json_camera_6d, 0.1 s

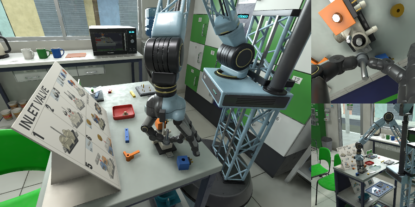R 37 123 510, 5 87 48, 97 6 -21, 17, tips 0 -22 158, 30 101 174, 0 18 160, -30 95 176. Camera 427, 2 -86 -50
{"arm": {"position": [0.037, 0.123, 0.510], "rotation": [0.217, -0.483, 0.848, 0.975, 0.061, -0.215], "gripper": 0.017, "thumb": [0.000, -0.022, 0.158], "index": [0.030, 0.101, 0.174], "middle": [0.000, 0.018, 0.160], "ring": [-0.030, 0.095, 0.176]}}

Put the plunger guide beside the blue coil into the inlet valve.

{"arm": {"position": [0.038, 0.110, 0.532], "rotation": [0.088, -0.505, 0.858, 0.995, 0.002, -0.101], "gripper": 0.002, "thumb": [0.000, -0.018, 0.156], "index": [0.030, 0.108, 0.170], "middle": [0.000, 0.012, 0.156], "ring": [-0.030, 0.095, 0.176]}}
